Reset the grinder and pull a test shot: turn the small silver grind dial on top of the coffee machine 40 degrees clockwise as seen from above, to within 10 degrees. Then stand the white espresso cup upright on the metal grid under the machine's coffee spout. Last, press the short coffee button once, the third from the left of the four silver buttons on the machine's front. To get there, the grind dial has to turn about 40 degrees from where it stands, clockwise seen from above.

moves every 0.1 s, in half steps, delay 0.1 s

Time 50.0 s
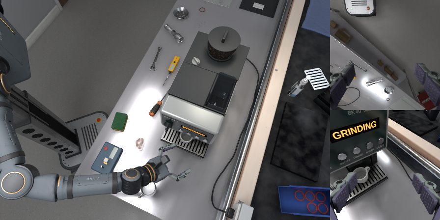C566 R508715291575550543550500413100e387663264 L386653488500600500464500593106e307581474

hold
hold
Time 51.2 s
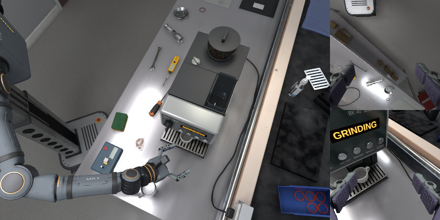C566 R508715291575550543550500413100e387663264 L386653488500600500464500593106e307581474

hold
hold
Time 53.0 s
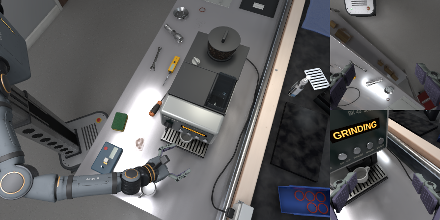C566 R508715291575550543550500413100e387663264 L386653488500600500464500593106e307581474

hold
hold
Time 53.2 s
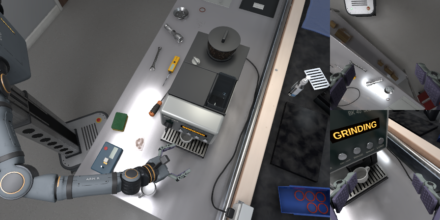C566 R508715291575550543550500413100e387663264 L386653488500600500464500593106e307581474

hold
hold
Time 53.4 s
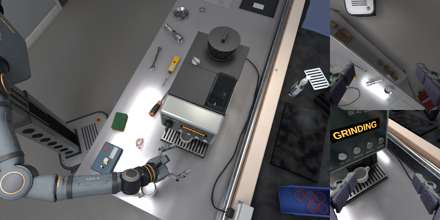C566 R508715291575550543550500413100e387663264 L386653488500600500464500593106e307581474

hold
hold
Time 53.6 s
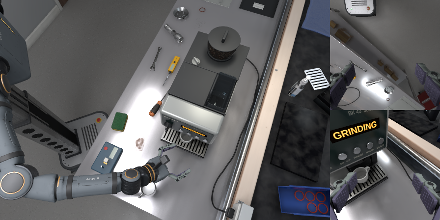C566 R508715291575550543550500413100e387663264 L386653488500600500464500593106e307581474

hold
hold
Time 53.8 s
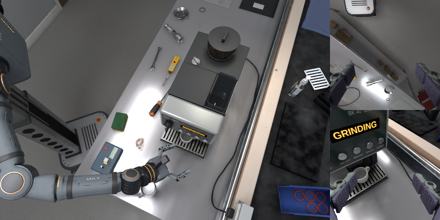C566 R508715291575550543550500413100e387663264 L386653488500600500464500593106e307581474

done
